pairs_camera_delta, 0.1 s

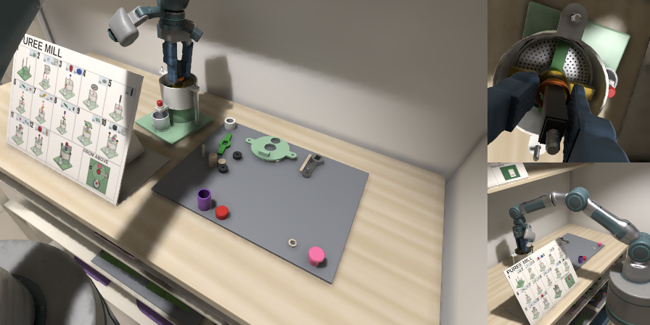R -201 -247 830, -12 78 61, -60 43 -67, 30. Base. Camera 546, 6 -73 -68

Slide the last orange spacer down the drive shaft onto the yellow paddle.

position x=-1 y=+14 z=+13 rotation rx=+1.0 ry=+0.3 rz=-0.2 grip=-2 | base forward=+0 left=+0 turn_left=+0.0
